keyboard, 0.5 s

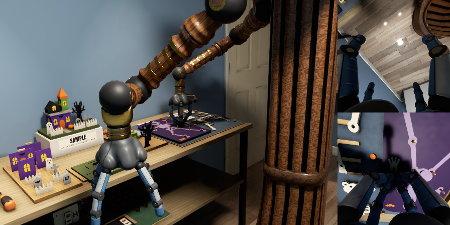R 49 520 1726, -1 100 0, -100 -1 -7, 8, tips 0 -13 178, 14 2 178, 2 14 178, -14 -3 178. L -135 432 730, 0 100 0, 53 0 85, 195, tips 0 110 179, 110 0 179, 0 -110 179, -110 0 179. Base. Camera 559, -1 26 97, 100 4 0

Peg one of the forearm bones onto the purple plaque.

R> r1 z18 thumb 0 -13 4 index 15 0 5 middle 0 14 5 ring -15 1 5
